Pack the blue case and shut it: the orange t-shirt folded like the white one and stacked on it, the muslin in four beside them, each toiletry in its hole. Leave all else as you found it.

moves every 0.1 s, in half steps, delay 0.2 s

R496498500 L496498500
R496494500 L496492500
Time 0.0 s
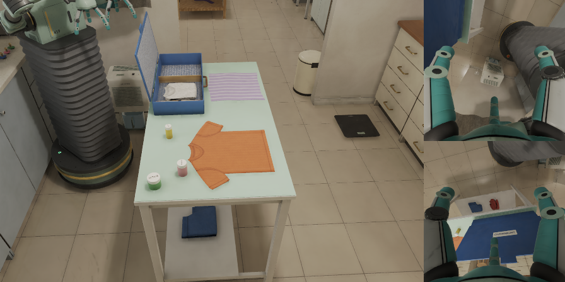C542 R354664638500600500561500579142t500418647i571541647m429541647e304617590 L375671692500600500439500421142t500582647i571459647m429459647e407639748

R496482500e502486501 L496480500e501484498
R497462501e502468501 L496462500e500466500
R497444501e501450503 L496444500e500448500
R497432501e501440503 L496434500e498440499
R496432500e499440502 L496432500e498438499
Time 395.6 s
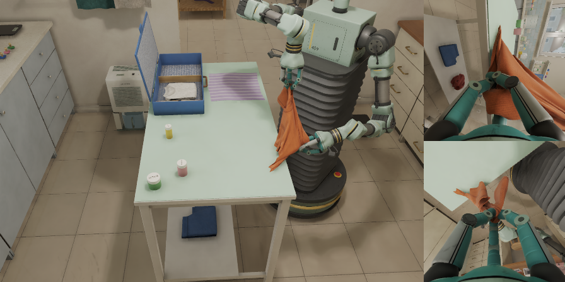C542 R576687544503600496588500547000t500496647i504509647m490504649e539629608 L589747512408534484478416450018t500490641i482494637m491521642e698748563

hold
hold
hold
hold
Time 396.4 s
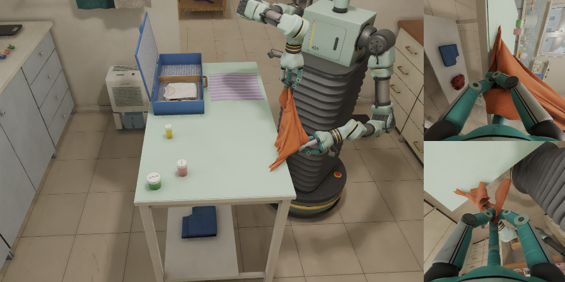C542 R576687544503600496588500547000t500496647i504509647m490504649e539629608 L589748512408534484478416450019t500490641i482494637m492521642e698748563

hold
hold
R501486503 L518490513i486520477m541501468
R496480500 L515486510t500496494i495514488m531496480
R492476497 L512482507t500527507i525499507m503480501
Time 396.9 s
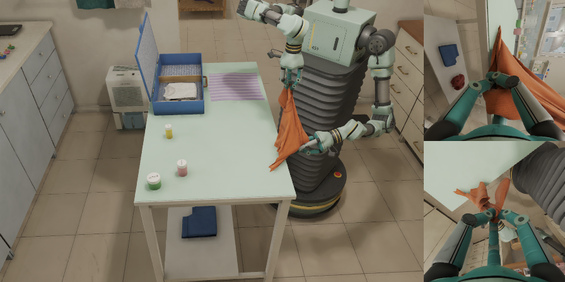C542 R576687544503600496588500547000t500496647i504509647m490504649e539629608 L589748512407534484478416450018t500491642i482495637m492521642e698748563

R490474496 L510480506t500558508i557478511m469462507
R489476495 L508478505t500562506i563473510m460451504
R488478493 L502478501t500551495i556477499m460458495
R484484488 L488482493t500521496i528490497m478479496
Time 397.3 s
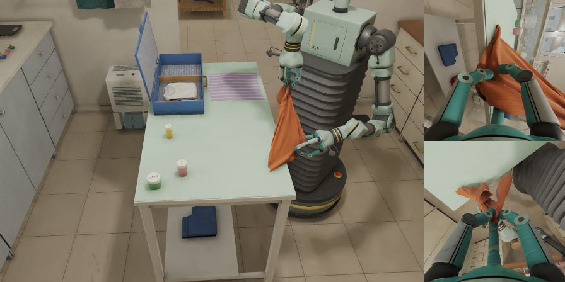C542 R574684543503600496588500547000t500496647i504509647m490504649e540628608 L589745512407534484478417450034t500530650i516485648m476497648e698747562

R481488486 L482486491t500508499i509498498m493494498
L487488494t500496500i499501500m502502501
hold
Lt500497500
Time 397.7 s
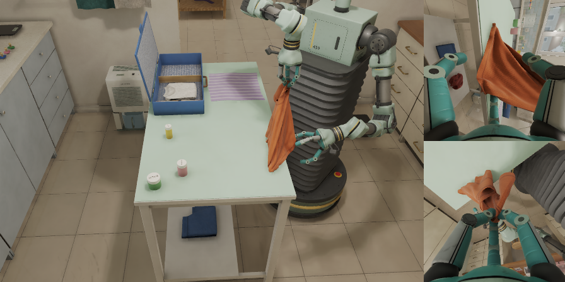C542 R572682540503600496588499547000t500496647i504509647m490504649e541627607 L588743511407533485478416450106t500562646i552470646m448469645e697746560

hold
hold
hold
hold
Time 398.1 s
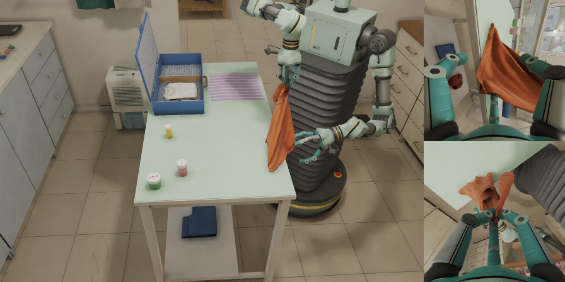C542 R572681540503600496588500547000t500496647i504509647m490504649e541627607 L588742511407533485478416450101t500558646i551471646m450471646e696746559

R498496503
hold
hold
hold
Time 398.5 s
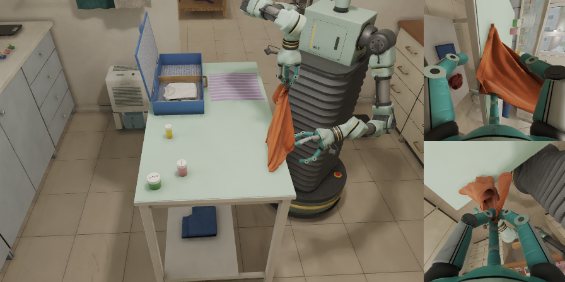C542 R572681540503600496588500547000t500496647i504509647m490504649e541627607 L588742511407533485478416450101t500558646i551471646m450471646e696746559

hold
hold
hold
hold
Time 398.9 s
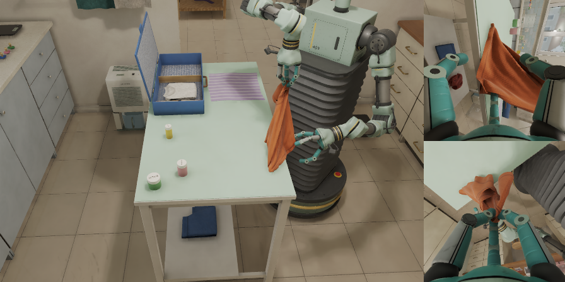C542 R572681540503600496588500547000t500496647i504509647m490504649e541626607 L588742511407533485478416450101t500558646i551471646m450471646e696746559

hold
hold
hold
hold
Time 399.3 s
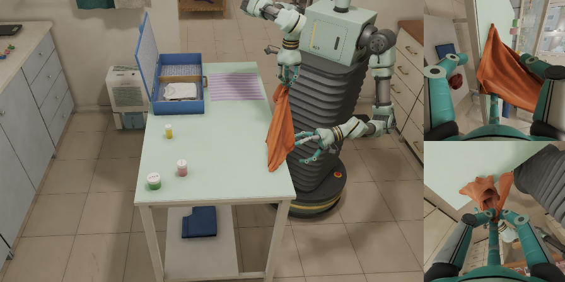C542 R572681540503600496588500547000t500496647i504509647m490504649e541626607 L588742511407533485478416450101t500558646i551471646m450471646e696746559

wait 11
R501498503
L499498502
L497498501
hold
R500498504
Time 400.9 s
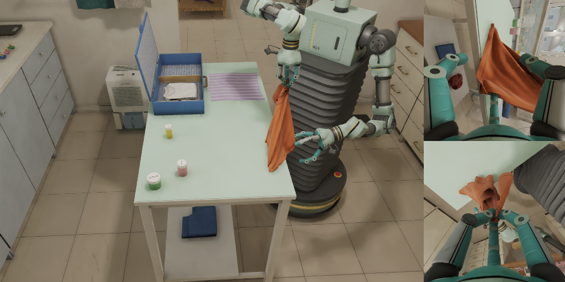C542 R572681540503600496588500547000t500496647i504509647m490504649e541627607 L588742511407533485478416450101t500558646i551471646m450471646e696746559

hold
hold
R496496502 L516490505t500509501i507496501m492496501
R494492501 L531482507t500514501i514492501m485491501
R491490499 L549474509t500522500i518489500m481489500
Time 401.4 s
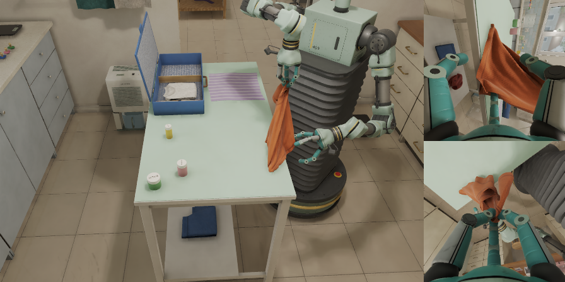C542 R572681540503600496588500547000t500496647i504509647m490504649e541627607 L588742510407533485478416450101t500558646i551471646m450471646e696746559

R492488497 L558470513t500517499
R490488496 L567468513t500509499
R489488495 L572470517i502499500
R486486496 L577478517500502500500
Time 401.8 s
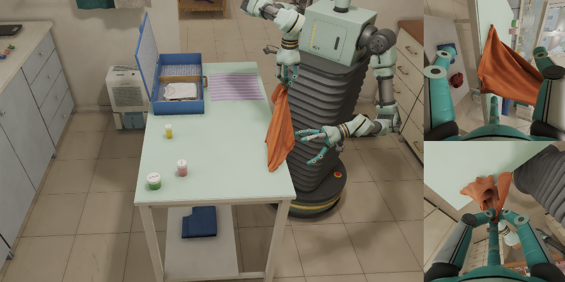C542 R570680539503600496588500547000t500496647i504509647m490504649e541626607 L595739511407533485478416450142t500582646i570459646m430459646e702745559

R486486496 L582486520501504498500
R484486495 L587494523501508498500
R484486495 L592496527503510499500
R482486496 L595500529502512501500e584466531
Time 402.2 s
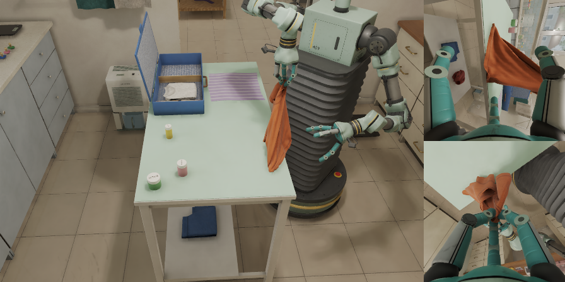C542 R568678538503600496588500547000t500496647i504509647m490504649e542625607 L608736514407534486477417450142t500583646i571459646m429459646e714742561

R482484496 L597502530502512501500e583464537
R480486495 L596506534502512501500e580462543
R480486495 L595508536502512501500e575460547
R480486495 L594512538501512498500e568462550
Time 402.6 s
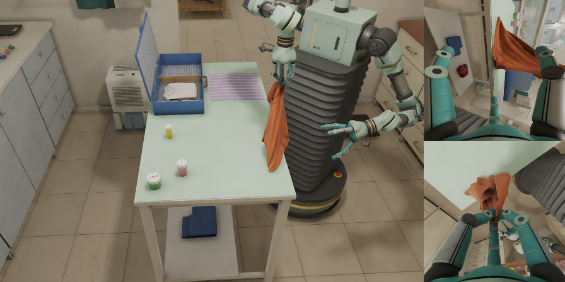C542 R565677536503600496588500547000t500496647i504509647m490504649e543625606 L624736518406534492474417450142t500583646i571459647m429459646e728737566

R482486496 L593518539501512498500
R482486496 L590522542503512499500
R483488497 L587526542502512501500
R484488495 L582528542502512501500
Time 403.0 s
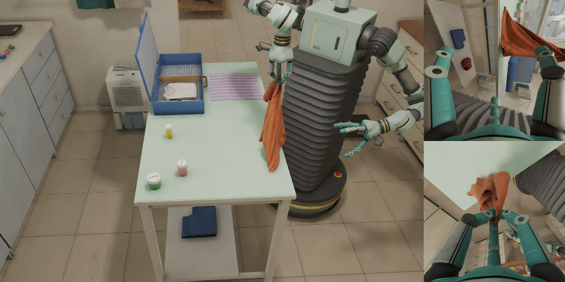C542 R562675535503600496588500547000t500496647i504509647m490504649e544624606 L639739524406535499470418451142t500583646i571459647m429459646e741730575

R484490495 L576532540502512501500
R486490496 L570532539503510499500
R485490498 L564534537503508499500
R487492499 L556532535500508500500
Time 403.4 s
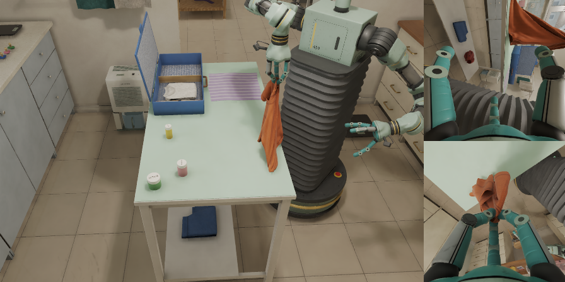C542 R559674534503600496588500547000t500496647i504509647m490504649e545624605 L653744530406534505468418452142t500583646i571459647m429459646e748725584

R488492500 L548530530500506500500
L531520522
hold
L506502506
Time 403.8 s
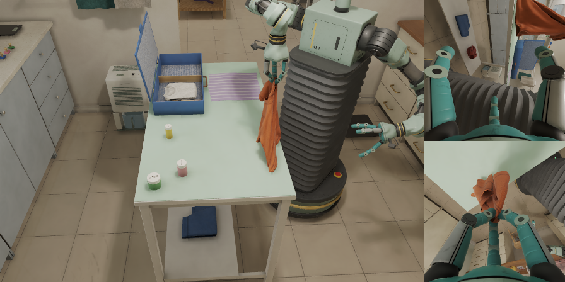C542 R557673533503600496588500547000t500496647i504509647m490504649e546624605 L662750536406534509466419453142t500583646i571459647m429459646e752721590

hold
hold
hold
hold
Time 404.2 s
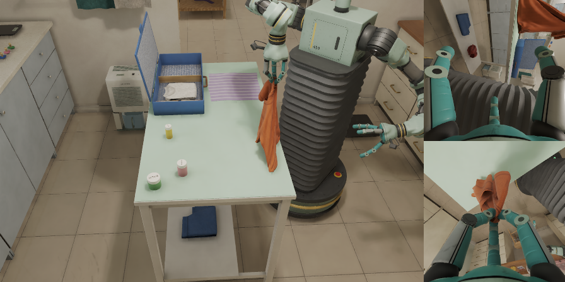C542 R557673533503600496588500547000t500496647i504509647m490504649e546624604 L663751536407534509465419453142t500583646i571459647m429459646e753721592

hold
hold
hold
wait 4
L501494503
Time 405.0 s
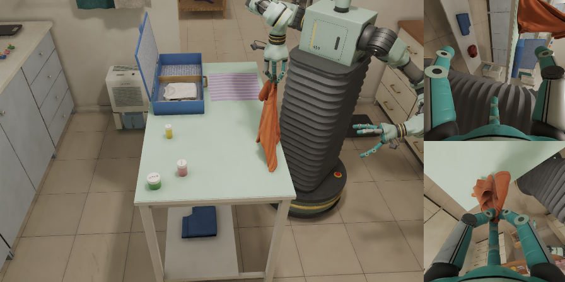C542 R557673533503600496588500547000t500496647i504509647m490504649e546624604 L663751536407534509465419453142t500583646i571459647m429459646e753721592

R500498504e498500496 L501490503e498496496
Re495496497 L501484503e498488496
Re492492497 L501476503e496480495
R500498504e490488496 L501468503e498472496
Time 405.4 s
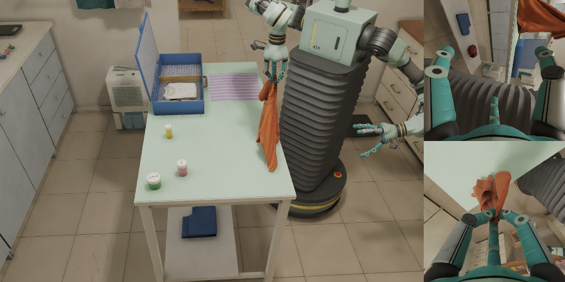C542 R557673533503600496588500547000t500496647i504509647m490504649e546624604 L663750536407534509465419453142t500583646i571459647m429459646e753721592

Re488486497 L501460503e498464496
Re486484496 L501454503e499458494
Re484482495 L500448504e499452494
Re484480495 L500446504e499448494
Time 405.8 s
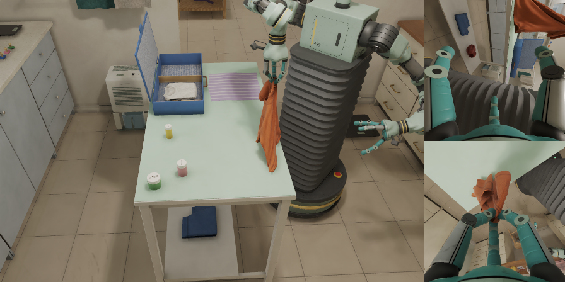C542 R557673533503600496588500547000t500496647i504509647m490504649e544622605 L663745536407534509465419453142t500583646i571459647m429459646e753716592

Re484480495 L500442504e499446494
Re486480496 L501442503e499446494
Re487480494 L501442503e499448494
Re489480495 L499444502e497448493
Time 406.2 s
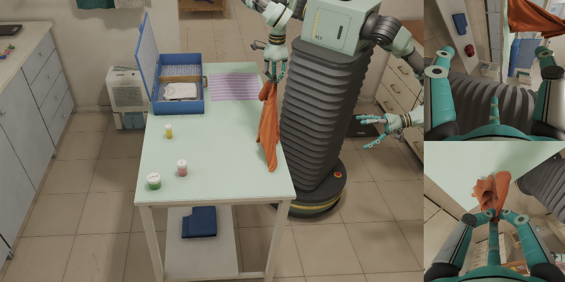C542 R557673533502600496588500547000t500496647i504509647m490504649e541618604 L663737536407534510465419453142t500583646i571459647m429459646e753708592

Re489480495 L499446502e497448493
Re492482495 L499450502e496452495
R500496504e493484496 L501456503e496458495
Re496488495 L500464504e498468496
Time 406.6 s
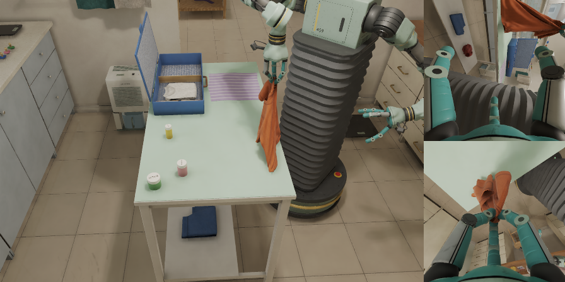C542 R557673533502600496588500547000t500496647i504509647m490504649e539615604 L663728536407534509465419453142t500583646i571459647m429459646e753699592

Re498490496 L500472504e499476494
R500496504 L501480503e499484494
L501486503e499490494
Le499496494
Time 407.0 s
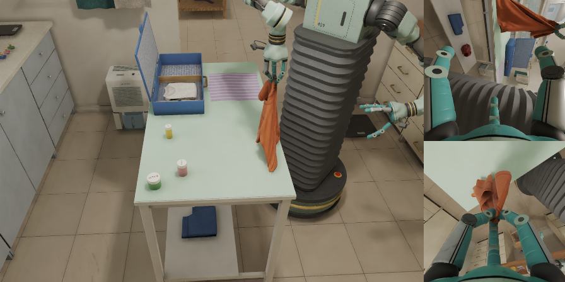C542 R557673533503600496588500547000t500496647i504509647m490504649e538612604 L663722536407534509465419453142t500583646i571459647m429459646e752693592

hold
hold
hold
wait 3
R502496504 B500500499
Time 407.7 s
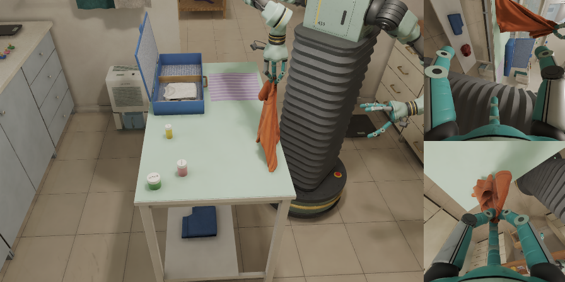C542 R557673533503600496588500547000t500496647i504509647m490504649e537611604 L663721536407534509465419453142t500583646i571459647m429459646e753691592

B501501498
R504496505 B501502497
R504496505500498500500 B502502497
R507496504 B502503496
R508496505500496500500 B502503495
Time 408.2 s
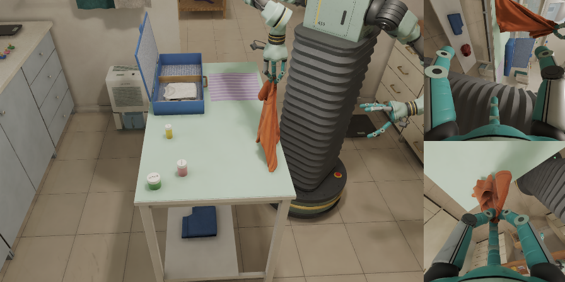C542 R557673533503600496588500547000t500496647i504509647m490504649e537611604 L663721536407534510465419453142t500583646i571459647m429459646e752691591

R508496505 B502504493
R512494507498496499500 B503505492
R510494506498496499500 B504506492
R513496506500494500500 B504506491
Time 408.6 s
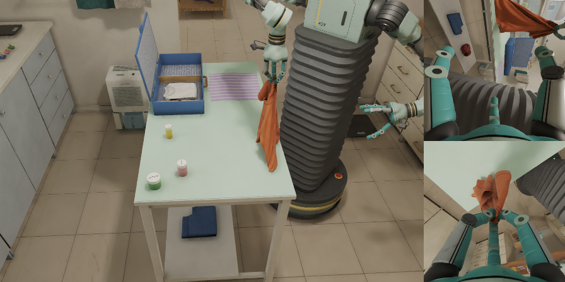C542 R557673533502600496588500547000t500496647i504509647m490504649e537611604 L661721534407534512464419454142t500583646i571459647m429459646e752691588

R513498506500494500500 B504506490
R516496508500494500500 B505507488
R516496508500494500500 B506508488
R516496508500494500500 B506509487
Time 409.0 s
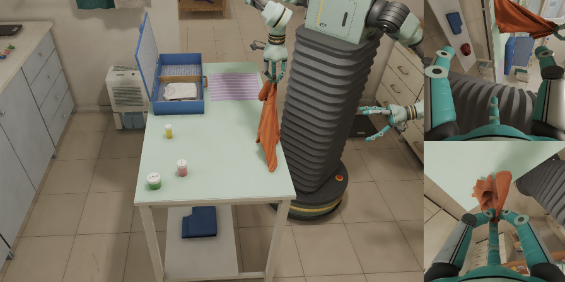C542 R557673532503600496588500547000t500496647i504509647m490504649e537611604 L659721530407534514463419455142t500583646i571459647m429459646e751691582

R519496507500492500500 B506509486
R522496507500492500500 B506509485
R522496509500492500500 B506510484
R522496509500492500500 B507511484
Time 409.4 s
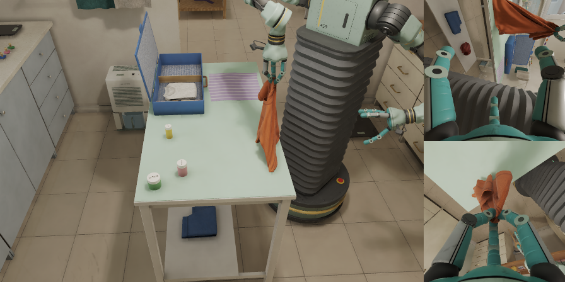C542 R556673532503600496588500547000t500496647i504509647m490504649e537611603 L656721525408534518461419456142t500583646i571459647m429459646e750691574

R524496510500492500500 B507511483
R526496507500490500500 B508511482
R525498509500490500500 B508511481
R525496509498490499500 B508512481
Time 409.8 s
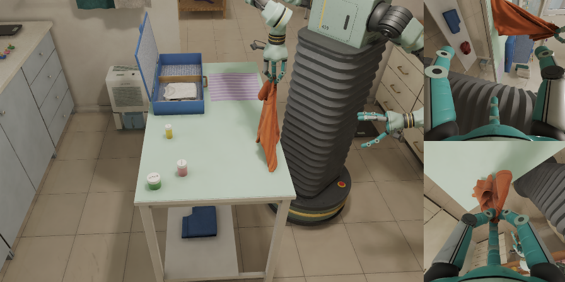C542 R557673532502600496589500547000t500496647i504509647m490504649e538610603 L652721520409534522459419458142t500583646i571459647m429459646e749691564

R527498510498490499500 B508513480
R529496511500490500500 B509513480
R531496510500488500500 B509513479
R530496509500488500500 B509513479
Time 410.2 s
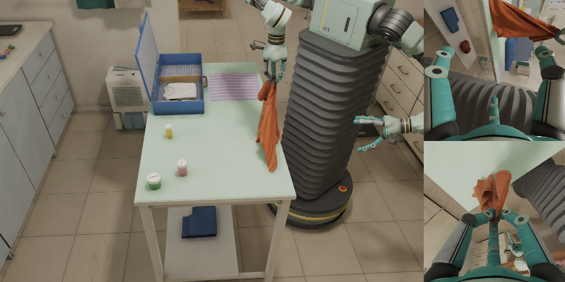C542 R556673532503600495589500546000t500496647i504509647m490504649e538610603 L646721514410534527457419461142t500583646i571459647m429459646e746691553

R529496511500488500500 B509514478
R531496510500488500500 B510514478
R531496510500488500500 B510514477
R533496511500488500500 B510515477
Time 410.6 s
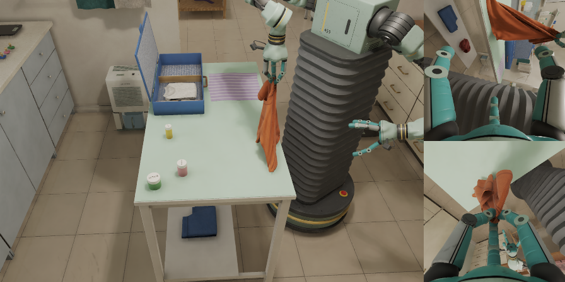C542 R556673532502600496588500547000t500496647i504509647m490504649e538610603 L640721508412534533455419464142t500583646i571459647m429459646e742691540

R533496511498488499500 B510515477
R533496511500488500500 B510515477
R533498511500488500500 B510515477
R533498511501488498500 B510515477
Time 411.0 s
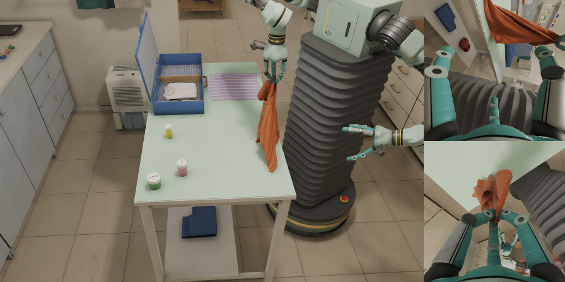C542 R557673532502600495588500547000t500496647i504509647m490503649e538609603 L633721501415534539452419467142t500583646i571459647m429459646e737691526

R534496510501488498500 B510515476
R534496510500488500500 B510515476
R533496511500488500500 B510515476
R536496511500488500500 B510515477
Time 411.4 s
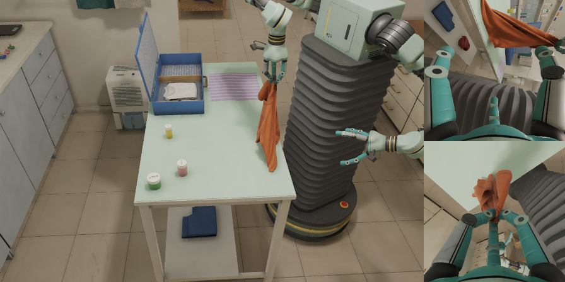C542 R557673532503600496588500547000t500496647i504509647m490503649e538609603 L626721495417534545450419470142t500583646i571459647m429459646e730691513

R535496512498488499500 B510515476
R536496511500488500500 B510514476
R533498511500488500500 B510514477
R533498511500488500500 B510515478
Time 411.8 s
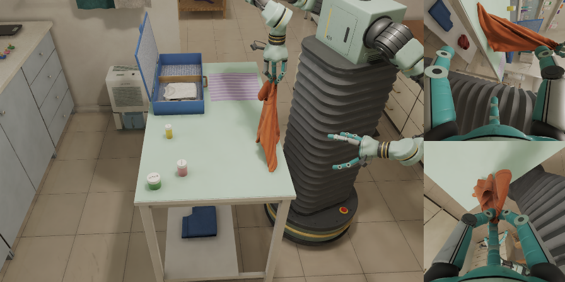C542 R557673532503600496589500546000t500496647i503509647m490504649e538608602 L618721489421534550448419474142t500583646i571459647m429459646e723691500

R533496511500488500500 B510515477
R532496508500488500500 B510514477
R532496508500488500500 B510514478
R531496510498488499500 B509514479
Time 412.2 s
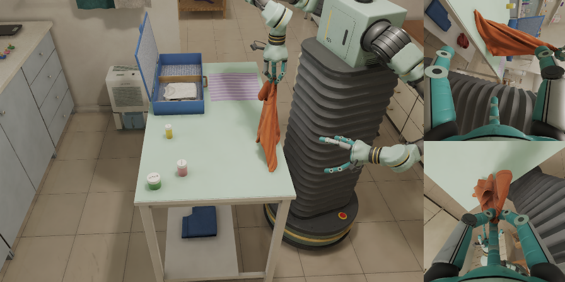C542 R557673532502600496589500546000t500496647i503509647m490504649e537608602 L609721484424534556446419477142t500583646i571459647m429459646e716691488

R531496510498488499500 B509513479
R531496510500488500500 B509513479
R530498512500490500500 B509513480
R527498510500490500500 B508512481
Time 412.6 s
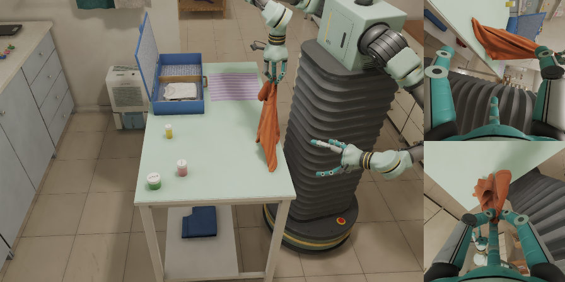C542 R557672531502600495588500547000t500496647i503509647m490504649e537608602 L601721480428534560445419481142t500583646i571459647m429459646e707691477

R528498508500490500500 B508512481
R527496510500490500500 B508512481
R527496510500490500500 B507511482
R526496507500490500500 B507510484
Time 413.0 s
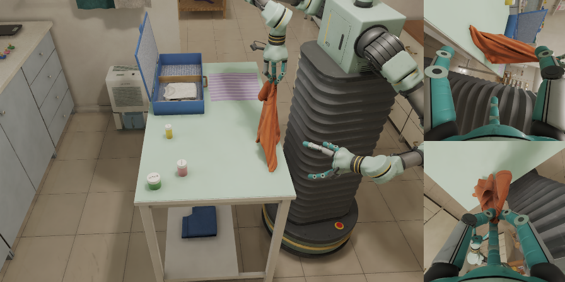C542 R557673532502600496588500547000t500496647i503509647m490504649e537607602 L594721477432534564444419484142t500583646i571459647m429459646e700691468

R525496509500492500500 B507510484
R524496508500492500500 B507510485
R522498507500492500500 B506509485
R522498507500492500500 B506509486
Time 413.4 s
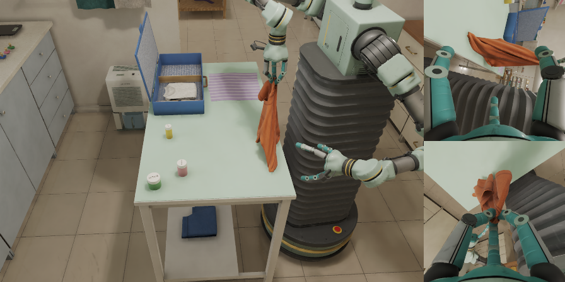C542 R557673532502600496588500547000t500496647i503509647m490504649e537607602 L587721475435534568443419487142t500583646i571459647m429459646e692691460

R522496507500492500500 B505508487
R519496507 B505508489
R519496507500494500500 B505507489
R517498506 B504506490
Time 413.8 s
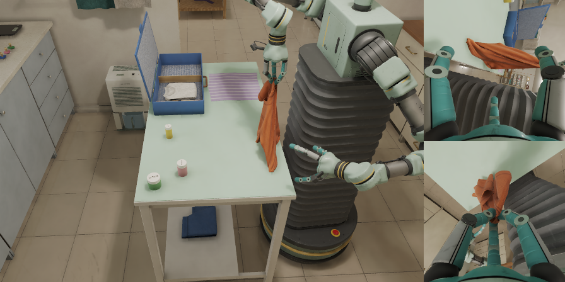C542 R557673531502600496588500548000t500496647i503509647m490504649e537607602 L582721473438534570443419489142t500583646i571459647m429459646e686691454

R516498505500494500500 B503505491
R515496507 B503505492
R513496506498496499500 B503505493
R511496505500496500500 B503504494
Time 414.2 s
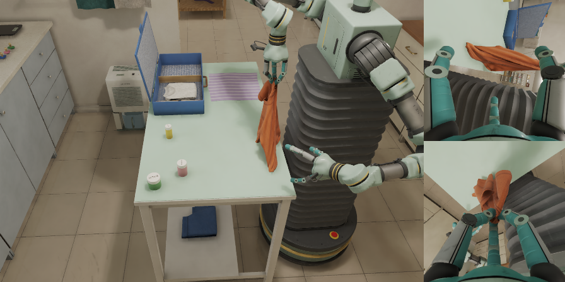C542 R557673532502600496588500547000t500496647i503509647m490504649e537607601 L578721472440534572442419490142t500583646i571459647m429459646e682691450

R510498504 B502503495
B502503496
R507496504500498500500 B501502497
R507496504
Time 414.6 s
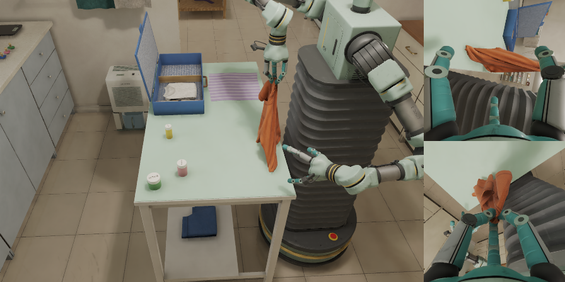C542 R557673531502600496588500548000t500496647i503509647m490504649e536606601 L576721471441534573442419491142t500583646i571459647m429459646e678691447

hold
hold
hold
hold
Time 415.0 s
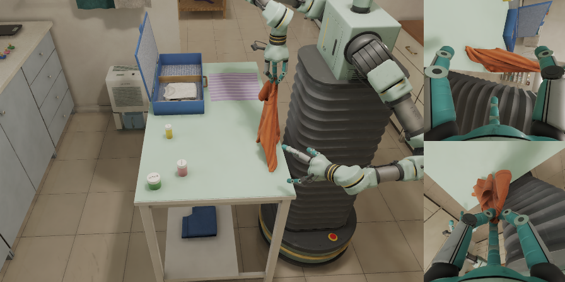C542 R558673532502600496588500548000t500496647i503509647m490504649e537606601 L575721471441534573442419492142t500583646i571459647m429459646e678691447

hold
hold
hold
hold
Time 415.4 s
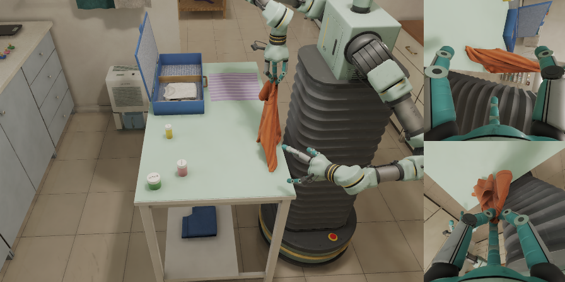C542 R557673532502600496588500548000t500496647i503509647m490504649e537606601 L575721471441534573442419492142t500583646i571459647m429459646e678691447

hold
hold
hold
hold
hold
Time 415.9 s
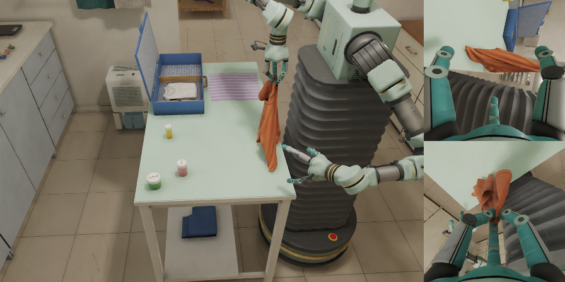C542 R558673532502600496588500548000t500496647i503509647m490504649e537606601 L575721471441534573442419492142t500583646i571459647m429459646e678691447

hold
hold
hold
hold
hold
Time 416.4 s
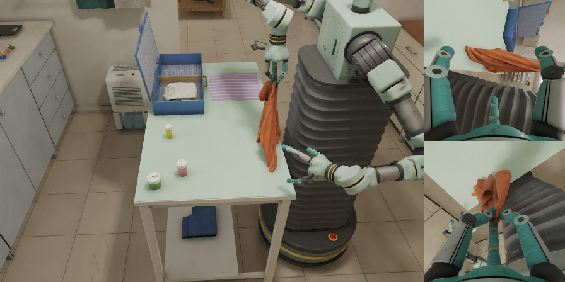C542 R558673532502600496588500548000t500496647i503509647m490504649e537606601 L575721471441534573442419492142t500583646i571459647m429459646e678691447

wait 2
R502490489
R499484476
R496476457
R493472446
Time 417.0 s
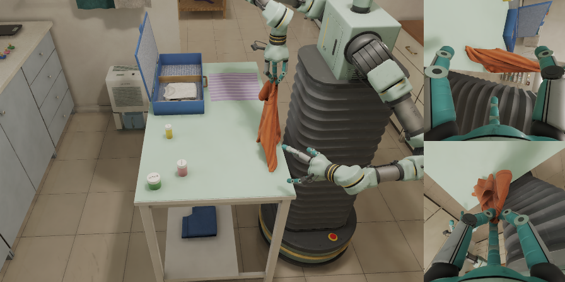C542 R557672531503600496588500548000t500496647i503509647m490504649e537606601 L575721471441534573442419492142t500583646i571459647m429459646e678691447

R495468436
R496464431
R499460426
R501460423
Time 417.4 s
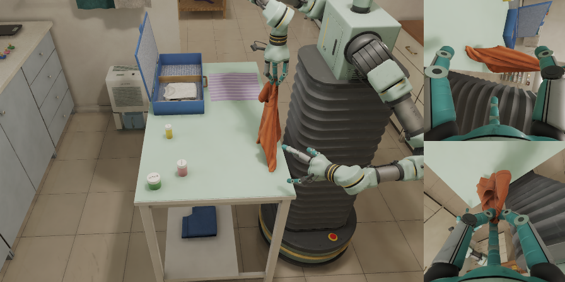C542 R556668522503600496588500548000t500496647i503509647m490504649e538604594 L575721471441534573442419492142t500583646i571459647m429459646e678691447

R503458424
R506460426
R506462430
R507464436
